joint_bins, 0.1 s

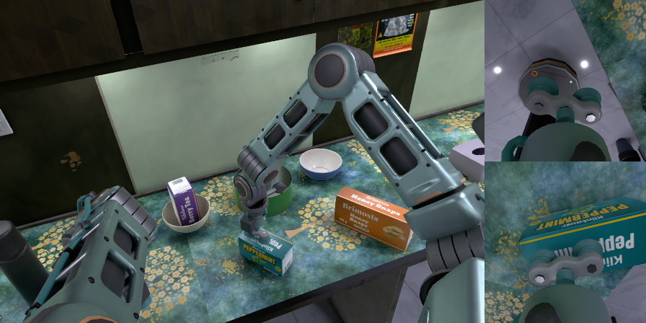R joints 134 28 7 108 27 -20 72, 504 -377 85, 2 -1 -100, -99 15 -2, 0. L joints 133 -7 46 79 47 -51 -1, 560 -3 252, 0 0 -100, 0 -100 0, 40. Torso joints 658. Camera 197 188 795, 41 -71 -58, -89 -44 -9

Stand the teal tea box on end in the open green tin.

139 129 126 137 130 139 131 0 128 127 128 127 128 128 128 255 128
